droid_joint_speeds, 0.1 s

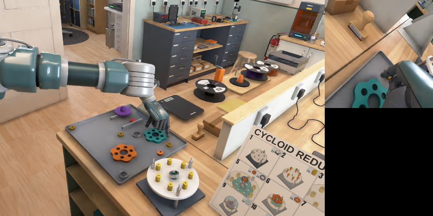R joints 82 27 -112 74 -118 90 -48, 601 -204 36, -6 -1 -100, 22 -98 0, 67, tips 15 -9 124, 15 102 125, 6 44 69, -10 40 62, -22 40 57. Torso joints 774. Base. Camera -46 -775 659, 65 56 -51, 70 -70 12

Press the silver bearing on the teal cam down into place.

[0.02, 0.03, 0.00, 0.05, 0.00, 0.01, 0.01, 0.31, 0.000, 0.000, 0.000, 0.000, -0.013, 0.000, 0.000, 0.000, 0.000, 0.003, -0.003, 0.011, 0.000, -0.003, 0.019, 0.000, 0.000, 0.000, 0.00]
